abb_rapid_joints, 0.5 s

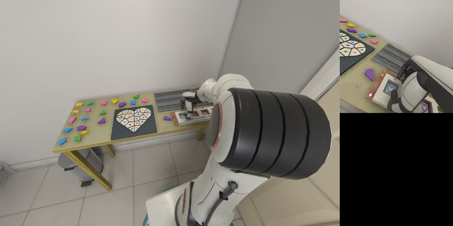R joints 31 -3 125 33 38 -61, 535 -157 42, 3 16 -99, 99 -14 1, 28, tips 24 32 155, 23 101 157, 9 62 105, -14 57 94, -31 55 85. Torso joints 332. Base. Camera 17 128 603, 68 -25 -69, -34 -94 0
MoveAbsJ [31.1,-3.4,125.2,32.5,37.6,-61.0], vmax, fine, tool0;
g_MoveTo 27.9;
Set_thumb [23.6,31.9,155.1];
Set_index [23.5,100.7,156.7];
Set_middle [9.1,61.5,105.2];
Set_ring [-14.4,57.3,93.6];
Set_little [-30.5,55.4,84.7];
Set_torso [331.9];
Set_base [0.0,0.0,0.0];

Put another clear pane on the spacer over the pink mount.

MoveAbsJ [33.7,11.1,107.3,28.5,43.1,-66.2], vmax, fine, tool0;
g_MoveTo 28.3;
Set_thumb [23.9,32.5,155.1];
Set_index [23.5,101.2,156.7];
Set_middle [9.1,61.5,104.6];
Set_ring [-14.6,57.5,93.7];
Set_little [-30.1,55.4,84.2];
